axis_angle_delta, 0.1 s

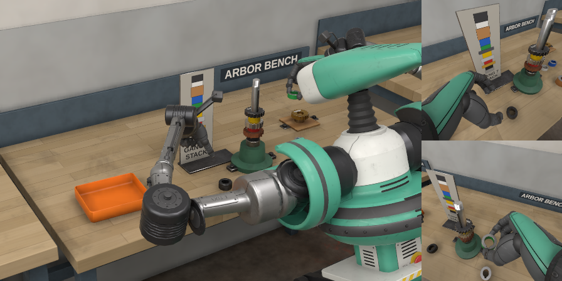R 505 -107 227, 1 50 -87, 100 0 1, 18, tips 14 23 124, 15 68 125, 7 45 63, -10 43 55, -22 42 51. L 498 193 134, -9 -49 -87, -98 19 -1, 51, tips 15 -14 124, 24 -79 125, 6 -79 125, -10 -40 66, -21 -39 59. Base. Camera -769 1017 957, 74 -49 -47, -54 -84 2

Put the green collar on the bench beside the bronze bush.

right position: -1.0 -2.3 -5.2; rotation: -0.06 0.14 0.99 0.8; gripper: 0.3; thumb: 0.1 1.0 -0.3; index: 0.2 -1.2 -0.3; middle: 0.0 0.0 0.0; ring: 0.0 -0.1 0.0; little: 0.1 -0.1 0.0
left position: 0.0 0.0 0.0; rotation: 0.86 0.50 -0.02 0.1; gripper: 5.0; thumb: 0.0 -0.1 0.0; index: 0.0 0.0 0.0; middle: 0.0 0.0 0.0; ring: 0.0 0.0 0.0; little: 0.0 0.0 0.0
base: 0.0 0.0 0.0
